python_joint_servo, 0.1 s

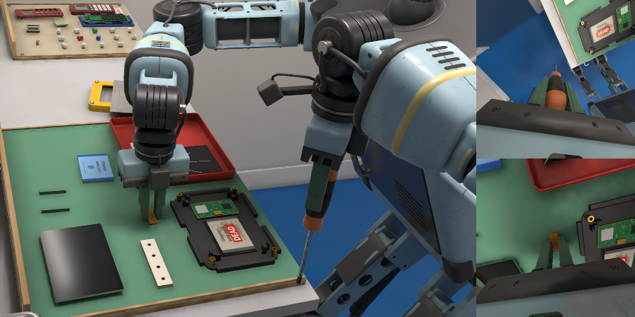R joints 110 23 -91 96 -97 87 -17, 495 -72 24, -2 0 -100, -100 -1 2, 13. L joints 143 55 -86 128 117 -100 36, 360 220 248, 0 -1 -100, -64 -77 1, 29. Torso joints 386. Base. Camera 758 813 708, -36 -78 -52, -93 35 13
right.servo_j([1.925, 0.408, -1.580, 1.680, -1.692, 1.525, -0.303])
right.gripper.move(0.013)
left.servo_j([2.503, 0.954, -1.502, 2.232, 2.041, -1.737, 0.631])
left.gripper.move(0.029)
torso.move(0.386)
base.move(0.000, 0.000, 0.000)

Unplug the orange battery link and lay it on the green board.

right.servo_j([1.922, 0.407, -1.581, 1.677, -1.687, 1.527, -0.305])
right.gripper.move(0.026)
left.servo_j([2.503, 0.953, -1.501, 2.231, 2.041, -1.738, 0.630])
left.gripper.move(0.000)
